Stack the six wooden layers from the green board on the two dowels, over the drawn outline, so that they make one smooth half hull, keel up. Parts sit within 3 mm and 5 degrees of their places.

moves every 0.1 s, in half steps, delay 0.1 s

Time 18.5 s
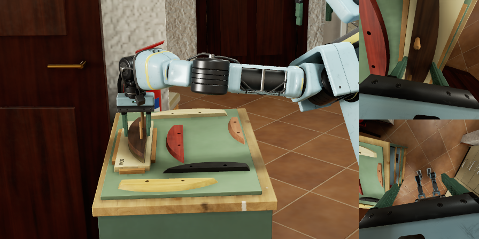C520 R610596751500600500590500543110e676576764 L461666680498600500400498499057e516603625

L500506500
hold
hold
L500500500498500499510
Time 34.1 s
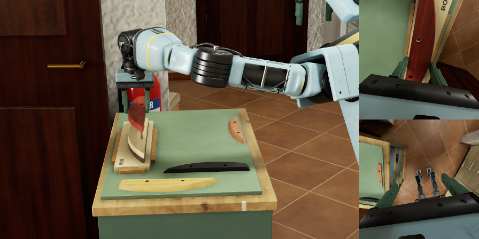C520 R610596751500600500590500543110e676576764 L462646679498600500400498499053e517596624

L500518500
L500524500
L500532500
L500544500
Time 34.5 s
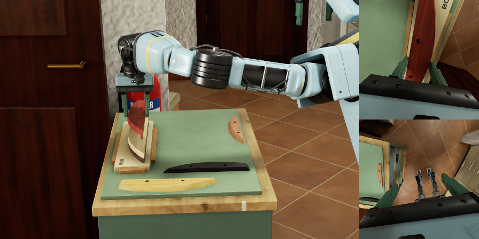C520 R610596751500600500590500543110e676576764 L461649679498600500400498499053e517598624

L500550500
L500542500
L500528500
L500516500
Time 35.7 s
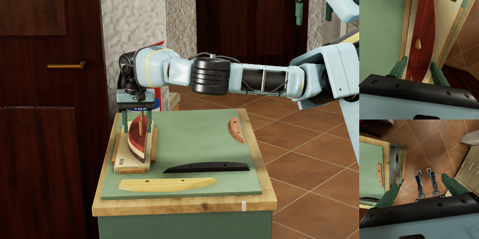C520 R610596751500600500590500543110e676576764 L461662679498600501400498499060e516602624

L500492500
L500480500
L500456500
L502432494500504500500
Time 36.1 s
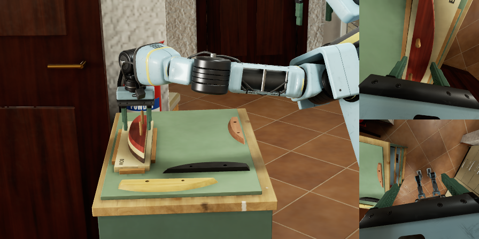C520 R610596751500600500590500543110e676576764 L461660679498600501400498499060e517601624

L508418473500518500500
L513422457498528499500
L510454467498520499500
L504484488e505488494
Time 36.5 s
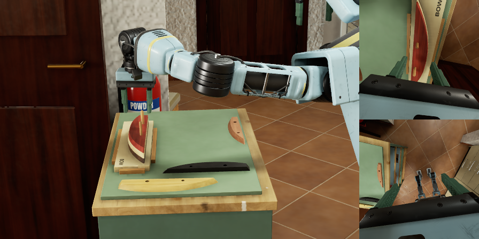C520 R610596751500600500590500543110e676576764 L463644674498600501401498510060e518600620

Le507470501
Le510464500
Le508466503
Le509466505
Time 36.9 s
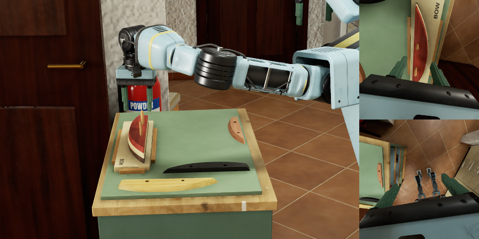C520 R610596751500600500590500543110e676576764 L463641673498600500401498513060e519596619

Le509464507
Le511462509
L500500500500500500496e511462511
L506494479500514500500e516472490
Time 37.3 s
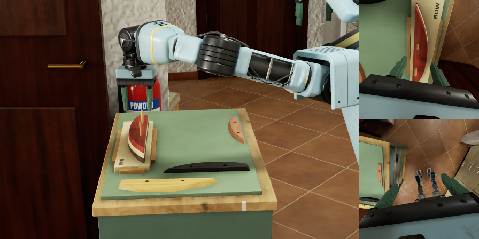C520 R610596751500600500590500543110e676576764 L463641673498600500401498513060e521588620

L515484448501534498500e525476461
L523478426501546498500e535468449
L528482413498554499500e543474439
L531492405498560499500e543488432
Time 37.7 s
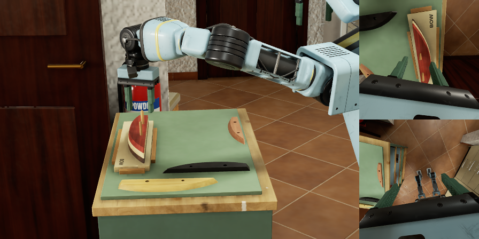C520 R610596751500600500590500544110e676576764 L466639663499600501406499534056e527581614

L532508398500564497500e546498429
L531522392497568498500
L533544391496570499500
L535568390496570499500
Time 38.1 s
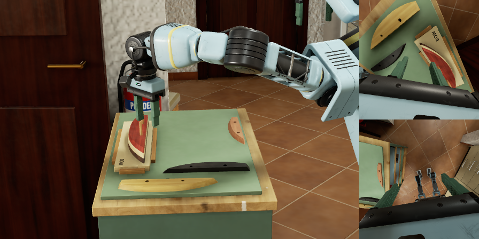C520 R610596751500600500590500543110e676576764 L472640641500600500432500573056e537580599

L535584390497570498500
L534588392497570498500
L529576405497560500500
L521556428497546500500
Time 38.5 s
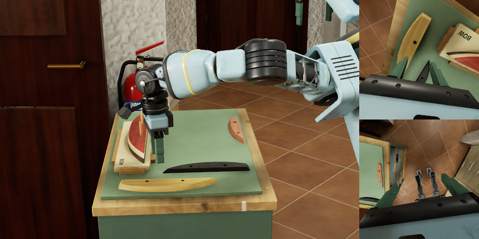C520 R610596751500600500590500543110e676576764 L479656617501600498478503598056e546584586

L513534457497528500500
L505514484500512500500
L502502497500504500500
hold
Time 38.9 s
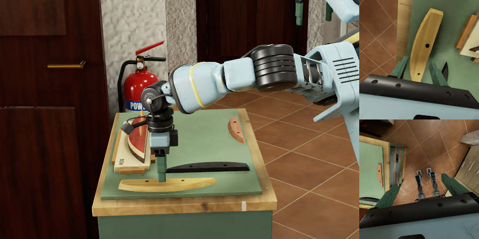C520 R610596751500600500590500543110e676576764 L483665607500600497501503600056e551586581

hold
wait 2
L500506500
L500512500498500499500
L500524500
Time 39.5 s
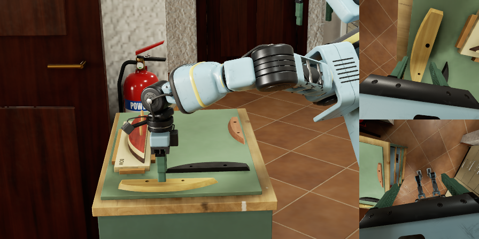C520 R610596751500600500590500543110e676576764 L483665607500600496502504600056e551586581

L500534500
L500530500
L500520500
L500510500
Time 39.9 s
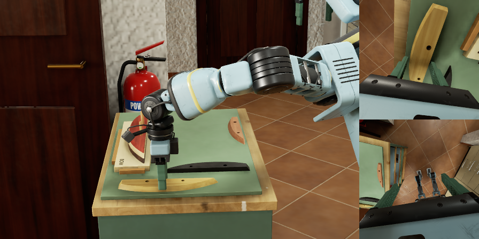C520 R610596751500600500590500543110e676576764 L483671606501600496502504600056e549588582

L500504500500500500460
L500502500500500500460
L500500500500500500460
L500500500500500500490
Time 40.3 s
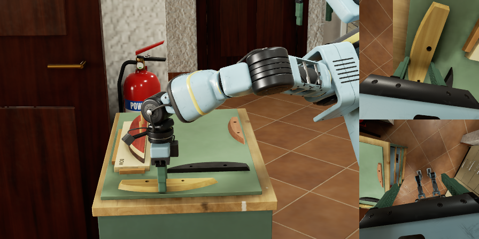C520 R610596751500600500590500543110e676576764 L483672606501600496502504600049e549588582

L500498500500500500490
L500492500500500500490
L499478502
L498452506500504500500
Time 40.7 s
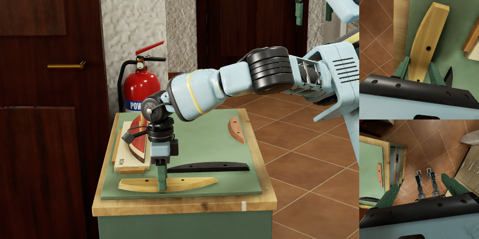C520 R610596751500600500590500543110e676576764 L483671607501600495502505600048e549588582

L498424516500512500500
L494408549500530500500
L490406584500550500500
L484418607500566500500
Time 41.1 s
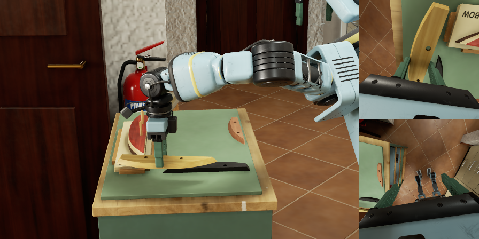C520 R610596750500600500590500543110e676576764 L482654614500600496518504598047e550584583

L481432618500572500500
L482460620502574501500
L483482622502574501500
L483496622502574501500
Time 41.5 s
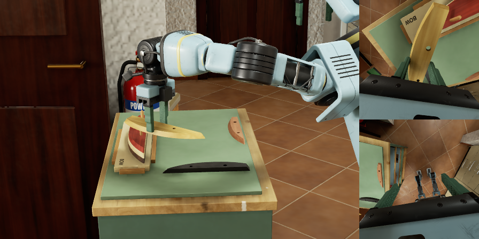C520 R610596751500600500590500543110e676576764 L479643636498600496560504580047e540585590

L484500617502572501500
L485502603502562501500
L486500586502552501500
L488500577502546501500e449590562
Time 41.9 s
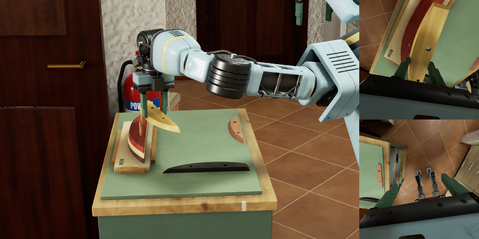C520 R610596751500600500590500543110e676576764 L476642663497600498594504534047e526596603

L488506567502542501500e450620573
L490512561500538500500e460616580
L493506545500528500500e479564560
L497500526
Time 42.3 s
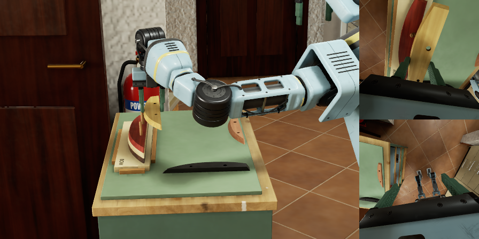C520 R610596751500600501590500544110e676576764 L474644676497600500600503507047e517619618

hold
hold
L500500500
hold
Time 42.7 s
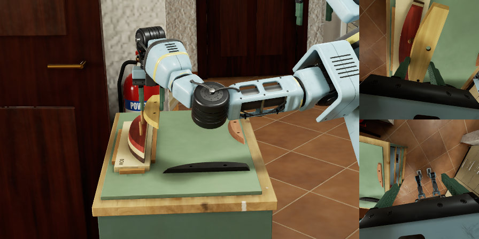C520 R610596751500600500590500543110e676576764 L474644679497600500600503502047e516621622

hold
hold
L496498499500500503500
L487500500
L473502499498500506500
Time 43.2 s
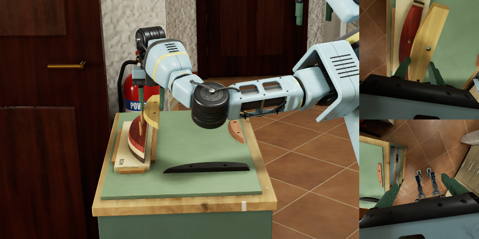C520 R610596751500600500590500543110e676576764 L473644679496600500600504502047e516621622

L458502498497500508500e495504519
L454502500497498510500e495500519
L460502499498498509500
L477506500
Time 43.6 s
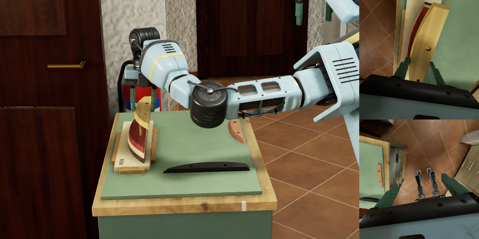C520 R610596751500600500590500543110e676576764 L465645679491600498600509502047e515622626

L490508500500500503500
L496512499
L501514498
L501518498
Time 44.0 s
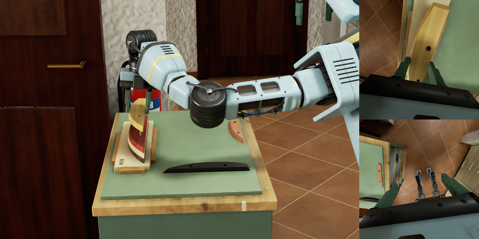C520 R610596751500600500590500543110e676576764 L462647679489599498599512502047e515623627

L500522500
L502532501
L500540500
L500536500
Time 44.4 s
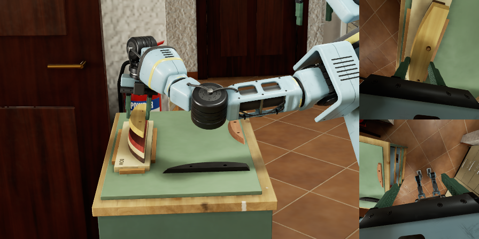C520 R610596751500600500590500543110e676576764 L462651679488599498599512502047e515623624

L500526500
L500514500
hold
hold
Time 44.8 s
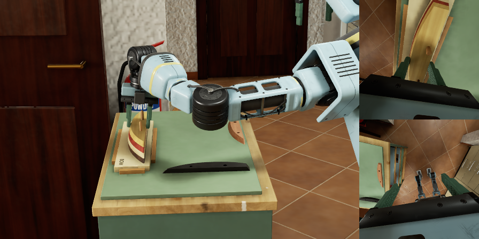C520 R610596751500600500590500543110e676576764 L462658679488599498599512502047e516623622

L500500500500500500510
L500500500500500500508
hold
hold
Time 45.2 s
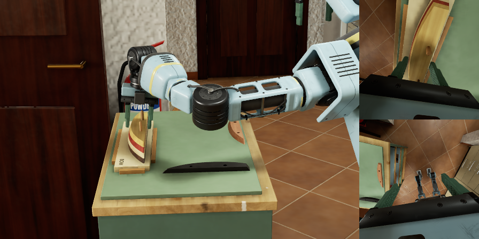C520 R610596751500600500590500543110e676576764 L462658679488599498599512502055e516623622

hold
L500492500
L500482500
L507458495500506500500
L520440485498516499500
L543436462500536497500
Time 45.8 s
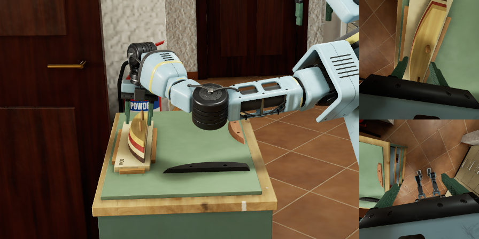C520 R610596751500600500590500543110e676576764 L463654679488599498599512500055e516622623

L565444444500556497497e541396403
L580464433499566494500e563378391
L586488433501568493500e574398403
L588502430501572493500
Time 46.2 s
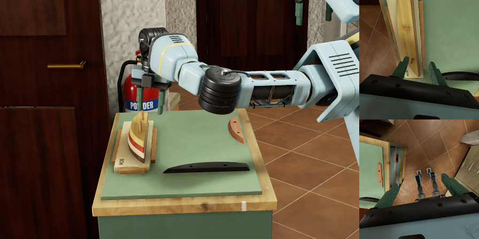C520 R610596750500600500590500544110e676576764 L475642668490600501593510465052e523604606

L591510427498576493500
L592528425497576495500
L592552425497576495500
L589572425497576495500
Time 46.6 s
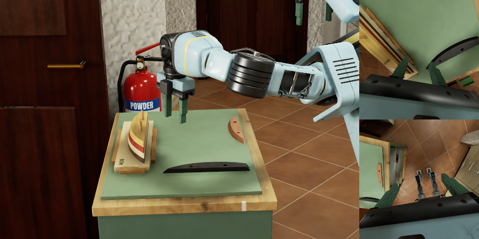C520 R610596751500600500590500543110e676576764 L491643654495600503566506426052e540592587

L587582428495576496500
L574572441495564496500
L556554455497546498500e549508470
L530530475498526499500e528510481
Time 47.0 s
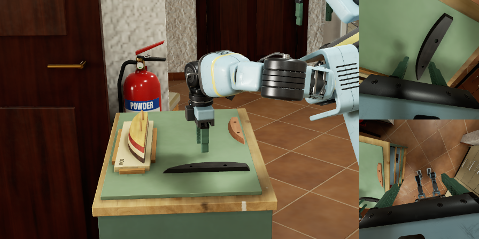C520 R610596751500600500590500543110e676576764 L511660637499600501512501401052e557591575

L512512491
L501502498
hold
L500498500500500500500
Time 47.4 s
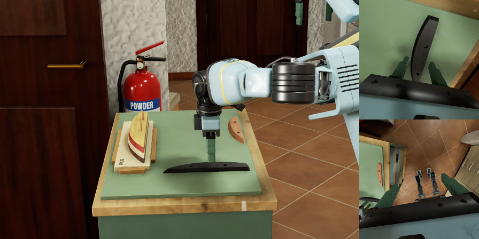C520 R610596751500600500590500543110e676576764 L515664633500600500500500400052e560593573

L500500500
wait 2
L497506500
L497514500
L497526500499500502500
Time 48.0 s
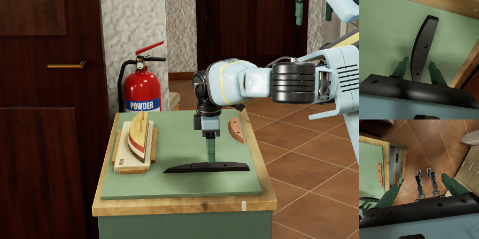C520 R610596751500600500590500543110e676576764 L515665633500600500500500400052e560593573

L497536500
L499532502
L500522500
L500512500
